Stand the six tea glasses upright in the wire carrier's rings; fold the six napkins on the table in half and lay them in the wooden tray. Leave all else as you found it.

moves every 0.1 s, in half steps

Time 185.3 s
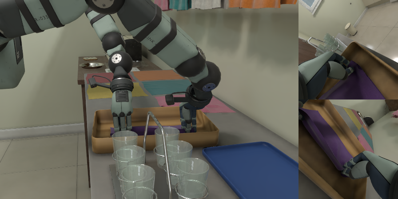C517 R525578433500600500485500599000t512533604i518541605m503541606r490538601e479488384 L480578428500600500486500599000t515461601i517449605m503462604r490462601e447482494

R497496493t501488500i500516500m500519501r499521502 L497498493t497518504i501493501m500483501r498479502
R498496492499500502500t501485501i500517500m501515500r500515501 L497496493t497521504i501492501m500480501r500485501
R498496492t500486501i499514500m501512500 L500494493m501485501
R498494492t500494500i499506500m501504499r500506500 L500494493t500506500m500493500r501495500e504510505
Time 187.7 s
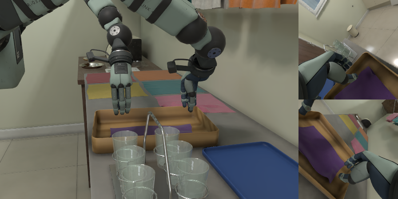C517 R526559431499600500485500599026t513520604i517558605m504559605r489559603e474476381 L480559426500600500486500599026t513480604i518441605m503441605r490441602e442471497

R495498504 L495498504
hold
hold
hold
R494498513t500497500i500504500m500504500r500504500 L494500513t500503500i500497500m500497500r500496500
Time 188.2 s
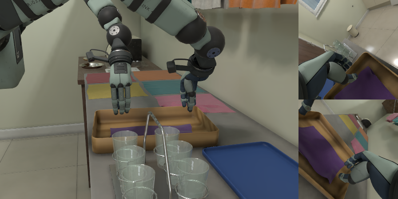C517 R525559432500600500485500599026t513520604i517558605m504559605r489559603e474476381 L480559426500600500486500599026t513480604i518441605m503441605r490441602e442471498

R488500528t500493500i500507500m500507500r500507500 L489500526t500507500i500493500m500493500r500493500
R481500542500498500500t500490500i500510500m500510500r500510500 L483500539500498500500t500510500i500490500m500490500r500490500
R478500555t500491500i500509500m500509500r500508500 L479500550t500509500i500491500m500491500r500491500
R474502566501498498500 L473502563500498500500t500506500
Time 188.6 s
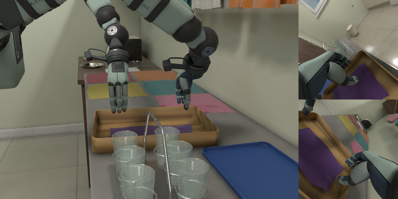C517 R523559440499600500485500599045t513511604i518568605m504568605r489569603e475475385 L477559434500600500485500599044t512489605i518432605m503432605r490431603e440469504

R469502577 L470502576500498500500
R469502582500498500500 L468502579500498500500
R468502583 L468502579500498500500e476492563
R469502582499498497500 L468504579502498501500e473494563
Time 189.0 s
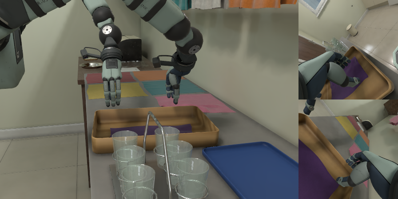C517 R517560454499600500483500599050t513508604i518571605m504571605r489571603e475475394 L471560448500600499484501599049t512492605i518430605m503429605r490429602e435465516

R467502581 L468504579502498501500
R466502582500498500500 L469502577500498500500
R467504581500498500500e505518550 L469502577500498500500
R469504582501498498500 L468504579502496501500
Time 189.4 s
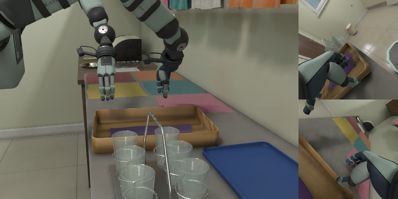C517 R509561474500600500482500598050t513508604i518571605m504571605r489571603e475476405 L464561467500600499482501598050t512492605i518430605m503429605r490429602e427463529

R469504582 L468504579
R469502582500498500500 L469504577
R468502579500496500500 L470504576500498500500
R472502569 L474502566
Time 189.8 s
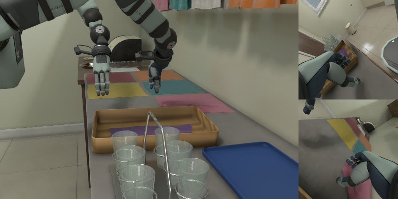C517 R503562492500600499480501598050t513508604i518571605m504571605r489571603e474479417 L457562484500600499480501598050t512492605i518430605m503429605r490429602e418463540

R477502556 L478500555503498499500
R482500541 L483500539
R489500526 L487500525
R493500512 L493500512
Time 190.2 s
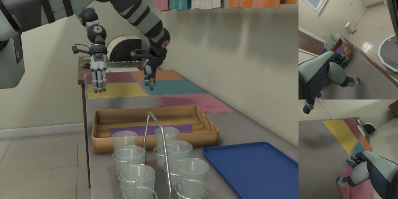C517 R499563502500600500479501598050t513508604i518571605m504571605r489571603e472482424 L453562493500600500479500598050t512492605i518430605m503429605r490429602e411462545

hold
R499498497
hold
hold
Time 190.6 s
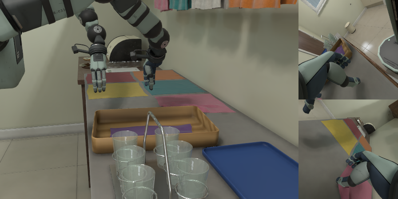C517 R499563503500600500479500598050t513508604i518571605m504571605r489571603e472482425 L453563494500600500479500598050t512492605i518430605m503429605r490429602e411462545

hold
R499498495 L499500497
R500498493 L501500494
hold
R500498496500498500500
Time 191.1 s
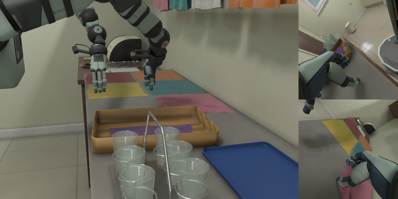C517 R499563502500600500479500598050t513508604i518571605m504571605r489571603e472482424 L453563494500600500479500598050t512492605i518430605m503429605r490429602e411462545

hold
hold
B500501500
B500507500
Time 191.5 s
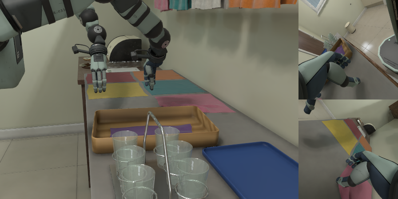C517 R499563502500600500479500598050t513508604i518571605m504571605r489571603e472482425 L453563494500600500479499598050t512492605i518430605m503429605r490429602e411462545

B501516500
R496500502 B501528500
B502538500
L496500507 B502547500
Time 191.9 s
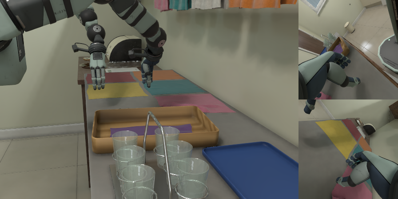C517 R496563515500600500479500598050t513508604i518571605m504571605r489571603e469482435 L450563506500600501479499598050t512492605i518430605m503429605r490429602e408462555

B503553500
B503557500
B503559500
B502560500
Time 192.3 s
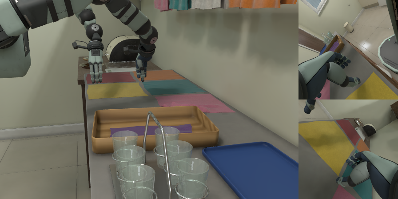C517 R491563536500600500479500598050t513508604i518571605m504571605r489571603e463482458 L445563527500600500479500598050t512492605i518430605m503429605r490429602e402462579

B502558500
B503554500
B503548500
B502540500
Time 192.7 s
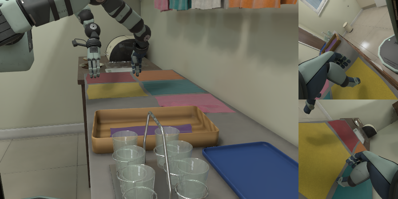C517 R484563561500600499479501598050t513508604i518571605m504571605r489571603e457482481 L438563553500600500479500598050t512492605i518430605m503429605r490429602e397462601

B501530500
L497496493500500500500 B501519500
B500508500
hold
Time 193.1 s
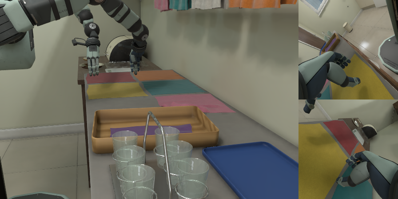C517 R482563568500600500479501598050t513508604i518571605m504571605r489571603e455482490 L436562559500600500479500598050t512492605i518430605m503429605r490429602e394462610

L501500494
hold
L498500503
hold
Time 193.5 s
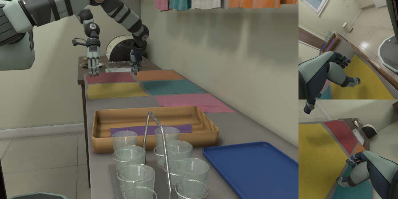C517 R482563567500600500479500598050t513508604i518571605m504571605r489571603e455482490 L436563559500600500479500598050t512492605i518430605m503429605r490429602e394463610

hold
hold
hold
R498504499 L498504499
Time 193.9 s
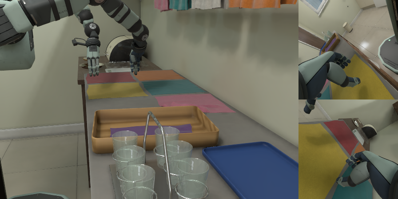C517 R482563567500600500479500598050t513508604i518571605m504571605r489571603e455482490 L436563559500600500479500598050t512492605i518430605m503429605r490429602e394462610

R497510501 L497512501
R496518502 L499518502
R497524501 L499524502
R496530502 L498532503
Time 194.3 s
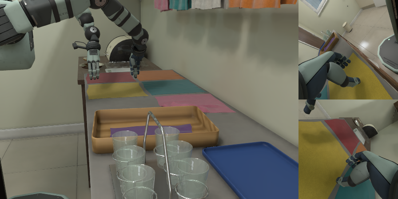C517 R482567568500600500479500598050t513508604i518571605m504571605r489571603e455485491 L436567560500600500479500598050t512492605i518430605m503429605r490429602e396465611

R496536502500502500500 L498536503
R496538502 L499538502
R497538501 L499538502
R498532499 L498534499
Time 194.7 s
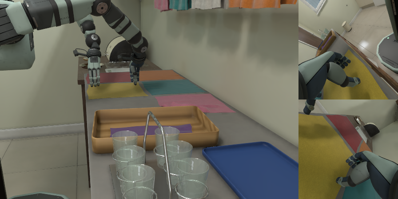C517 R482576569500600499480501598050t513508604i518571605m504571605r489571603e456490493 L436576561499600500479500598050t512492605i518430605m503429605r490429602e401470612

R498526499 L498528499
R497518498 L498520499
R498512496 L498512499
R498506496 L498506496
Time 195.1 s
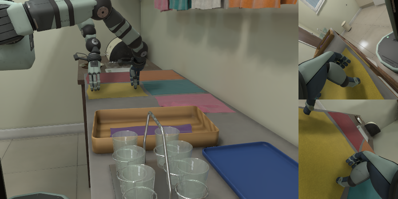C517 R482580569500600500480500598050t513508604i518571605m504571605r489571603e456493494 L436580561499600500479500598050t512492605i518430605m503429605r490429602e404474612

hold
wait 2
R498500499 L498500499
R498502499 L498502499
R498504496 L499504497
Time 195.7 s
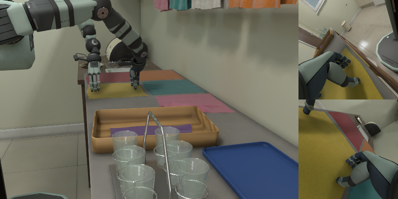C517 R481580569500600500480500598050t513508604i518571605m504571605r489571603e456494494 L436580561500600500479500598050t512492605i518430605m503429605r490429602e404474612

R499506497 L499504497
R499506497 L499506497
R499504497 L498506499
R498506496 L498504499
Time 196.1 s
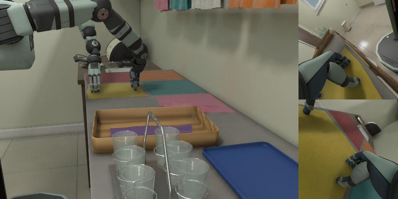C517 R482581569500600500480500598050t513508604i518571605m504571605r489571603e457495494 L436582561500600500479500598050t512492605i518430605m503429605r490429602e405475612

Rm499500500 L498504499
R498506496500500500500 L499506497
hold
L500506500
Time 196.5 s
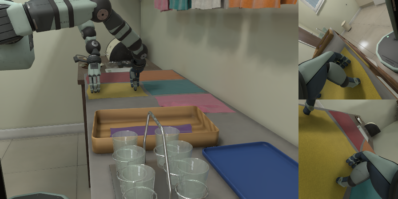C517 R481582569500600501479499598050t513508604i517570605m503571605r489571603e457495494 L436582560500600500479500598050t512493604i518430605m503430605r490429602e405476612

R499506497m500500501
Ri501500500
hold
Li499498500m501499501
Rt500504500i500497500m500497500r500497500 Lt500495500i500503500m500503500r500503500
Rt500506500i500495500m500495500r500495500 Lt500494500i500505500m500505500r500505500
L498504499500500500500
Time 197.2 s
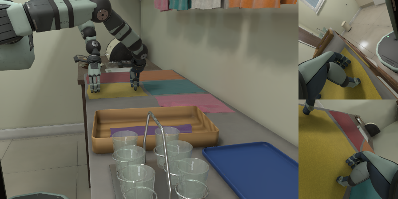C517 R482581570500600501479499598045t513511604i518568605m504568605r489567603e457495494 L436582560500600500479500598047t513492604i518432605m503432605r490432602e405476612

Rt500505500i500495500m500495500r500495500 Li500505500m500505500r500505500
Rt500505500i500495500m500495500r500494500 Li500505500m500505500r500505500
Ri500495500m500495500r500494500 Li500505500m500505500r500505500
Rt500504500i500495500m500495500r500494499 Lt500495500i500505500m500505500r500506500
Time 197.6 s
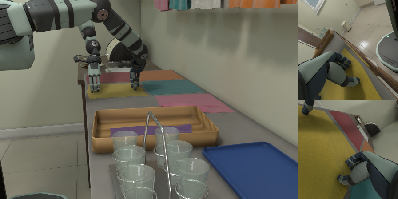C517 R482581570500600501479499598038t513514604i518566605m504563605r489560603e457495494 L436582560500600500479500598041t512490604i518435606m503438605r490438603e405476612

Rt500504500i500495500m500495500r500494499 Lt500495500i500505500m500505500r500506500
Rt500505500i500495500m500495500r500494500 Lt500495500i500506500m500505500r500506500
Ri500494500m500495500 Lt500494500i500506500m500505500r500506500
Rt500505500m500495500r500495500 Li500506500m500505500r500506500
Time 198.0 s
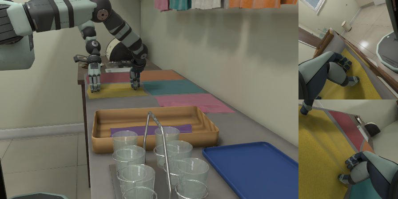C517 R482581570500600501479499598031t513517605i518565606m504557605r489554602e457495494 L436582560500600500479500598033t512487605i518438606m503445605r490446603e405476612

Rt500505500i500493500m500495500r500495500 Lt500494500i500507499m500505500r500506500
Rt500505500m500495500r500495500 Lt500494500i500508499m500505500r500506500
Rt500506500i500498499m500495500r500495500 Lt501493500m500505500r500506500
Rt500506500m500495500r500495500 Li500505500m500505500r500506499
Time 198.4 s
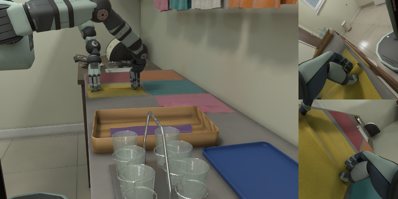C517 R481581570500600501479499598023t513522605i518563606m504552605r489549602e457495494 L436582561500600500479500598024t512484605i518445605m503450605r490452603e405475612

Rt500505500m500495500r500494500 Lt501493500i500504500m500505500r500506499
Rt500506500m500495500r500494500 Lt500492499i500504500m500505500r500506500
Rt500506500m500495500r500494500 L498504499t501496499i500505500m500505500
Rt500507499i500501500m500495499r500495500 Li500505500m500505500r500504500
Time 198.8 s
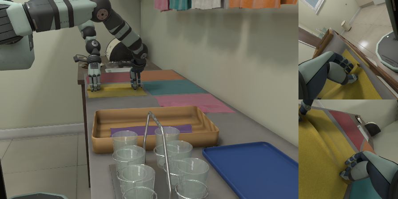C517 R482581569501600500480500598015t513525605i518562605m504545606r489541603e457495494 L436582560500600500479500598015t512481605i518450605m503456605r490459603e405475612

Rt500508499m500494500 Li500505500m500505500
R496506500t499509499m500495500 Li500505500m500505500
Rt499503499m500495500 Li500506500
Rt500510497i500496500m500498499r500508500 L498506503i500506499
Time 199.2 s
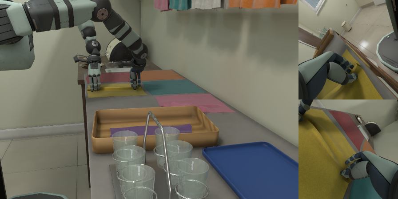C517 R482581569500600500480500598010t513528605i518563605m504539605r489539603e457495494 L436582560500600500479500598009t513480604i518455606m503461606r490461602e405476612

R497504501t502521492i500489498m500496497r500507500 Li500507498
R497504501t504531485i499483496m501493495 Lt500491499i499505498m500502499
Rt504529485i499485496 Lt501480495i499508496m501505497
R498504499m502492496 Lt503470489i498513493m501508495
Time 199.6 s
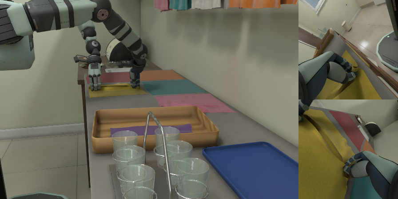C517 R481582569500600500479500598000t515543601i517553603m503537604r489545603e457495494 L436582560500600500479500598000t513474604i518462604m504462605r490461602e405476612

R501504498t501519489i500490497r500499500 Lt503471487i498513493m501509495
Rm502494497 L495506501
R499506497t501519489i500489497m502494497 Lt503473488i498514493
Rr500499500 Lt503473488i498515492
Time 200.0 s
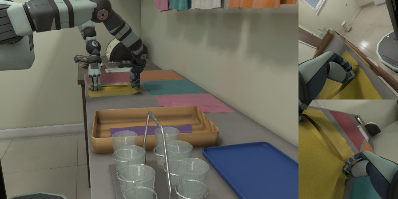C517 R481582569500600500479500598000t516544601i518554604m503534603r489544603e457495494 L436582560501600500480500598000t514472603i518461604m504462605r490461602e405476612

Lt503472488i498516492
Ri499488496m501496498r500499500 Lt503472487i498517491
hold
Lt503472487
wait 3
R500504500
hold
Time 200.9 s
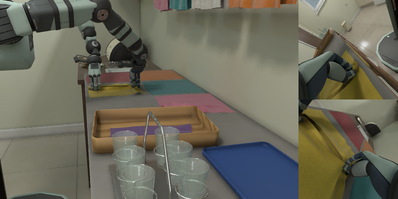C517 R481582569500600500479500598000t516545601i518554604m504533603r489543603e457495494 L436582560501600500480500598000t514472604i517461605m504462605r490461602e405476612

R499506497
R499506497
hold
Rt501518489
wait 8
R498498499 L495500501
R498492499 L495494501
R500482500 L496484500
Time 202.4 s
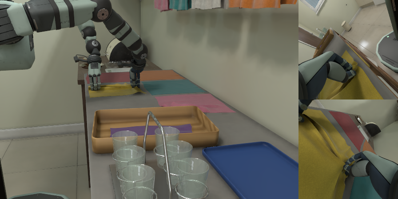C517 R481581569500600500479500598000t516545600i517554604m504532602r489543603e457495494 L436582561500600500479500598000t514472604i517460605m504462605r490461602e405475612

R501470498r500499500 L497472498
R499460497 L498462496
R498456496 L498456496
R499454497 L497454498
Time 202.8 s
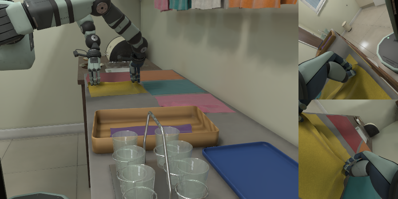C517 R481574569500600500479500598000t516546600i517555604m504531602r489542603e456489493 L436574561500600500479500598000t514471604i518460605m504462605r490461602e401470611

R499454497 L498454499
R499454497 L498456499
R499454497 L499456497
R498454499 L498454496
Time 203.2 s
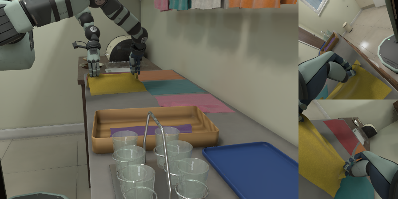C517 R481564569500600500479500598000t516546600i517555604m504531601r489542603e454483491 L436565561500600500479500598000t514471604i518460605m504462605r490461602e395463611

R499454497 L497454498
R499454497 L497456498502500501500
R499454497 L498456499
R499456497 L499454497
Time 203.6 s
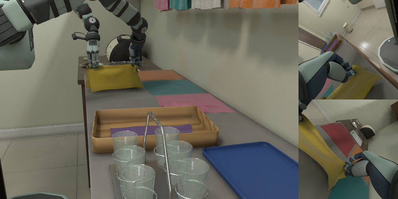C517 R481555569500600500479500598000t516546600i517555604m504531601r489542603e453477490 L436555561500600500479500598000t514471604i518460605m504462605r490461602e388458609

R499456497 L499456497
R499460497 L498462496
R498468499 L497468498
R498476499 L498474499
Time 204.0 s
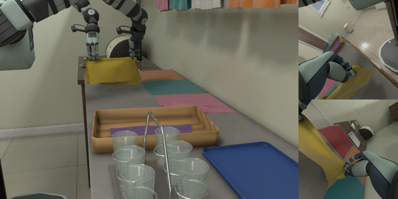C517 R481546569500600500479500598000t516546600i517555604m504531601r489542603e451473489 L436547561500600500479500598000t514471604i518460605m504462605r490461602e383454609

R499482497 L499482497
L499492497
R499496497
hold
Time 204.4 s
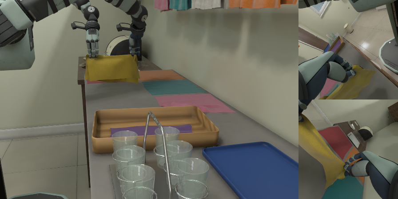C517 R481544569500600500479500598000t516546600i517555604m504531601r489542603e451472489 L436544561500600500479500598000t514471604i518460605m504462605r490461602e382454608

hold
L497498498
hold
hold
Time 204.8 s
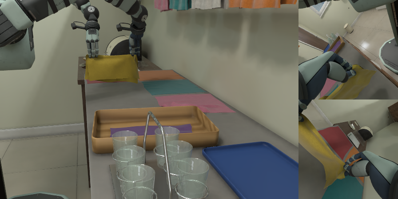C517 R481544569500600500479500598000t516546600i517555604m504531601r489542603e451472489 L436544561500600500479500598000t514471604i518460605m504462605r490461602e381454608

hold
hold
hold
hold
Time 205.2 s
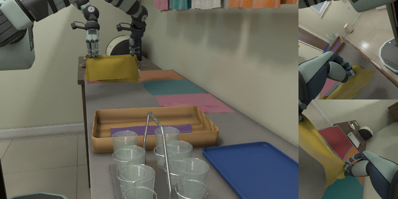C517 R481544569500600500479500598000t516546600i517555604m504531601r489542603e451472489 L436544561499600500479500598000t514471604i518460605m504462605r490461602e381454608

hold
hold
hold
hold
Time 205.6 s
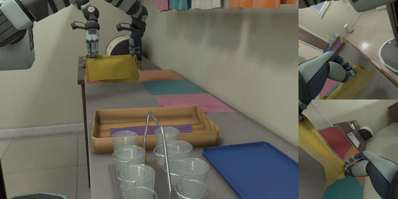C517 R481544569500600500479500598000t516546600i517555604m504531601r489542603e451472489 L436544561500600500479500598000t514471604i518460605m504462605r490461602e381454608

hold
hold
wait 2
B500498500
B499491500
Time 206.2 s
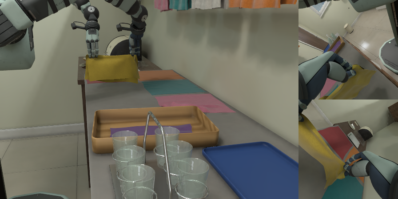C517 R481544569500600500479500598000t516546600i517555604m504531601r489542603e451472488 L436545560500600500479500598000t514471604i518460605m504462605r490461602e382454608

B498479500
B498466500
B497454499
B496446499
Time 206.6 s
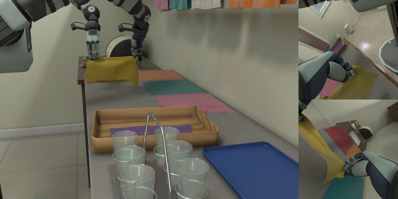C517 R485544553500600500479500598000t516546600i517555604m504531601r489542603e454472475 L440544544499600500479500598000t514471604i518460605m504463605r490461602e385453595

B496440499
R497498501 B496437500
B495436500
B495439499
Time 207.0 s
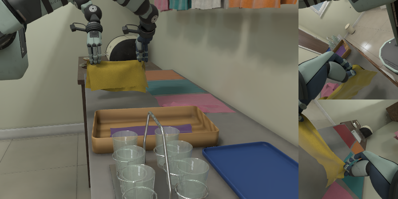C517 R492544526500600500479500598000t516546600i517555604m504531601r489542603e460472449 L446545518499600500479500598000t514471604i518460605m504463605r490461602e391454569

B496443499
B497450500
B497460500
B498472499
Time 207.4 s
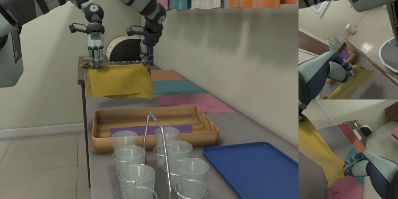C517 R496544506500600500480500598000t516546600i517555604m504531601r489542603e465473428 L451544497499600501480499598000t514471604i518460605m504463605r490461602e396454548

B499484500
hold
hold
hold
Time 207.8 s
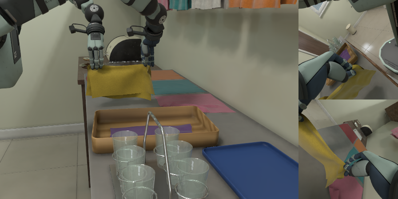C517 R497544504500600500480500598000t516546600i517555604m504531601r489542603e466473424 L451544496499600500479500598000t514471604i518460605m504463605r490461602e397454544

hold
hold
R499498495
hold
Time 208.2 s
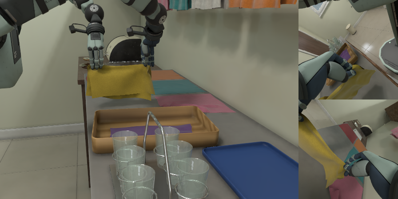C517 R497544504500600500480500598000t516546600i517555604m504531601r489542603e466472424 L451544496499600500480500598000t514471604i518460605m504463605r490461602e397454544

hold
R504498493 L503498495
R510498487 L511498490
R517496480500502500500 L518496483500502500500i497518490
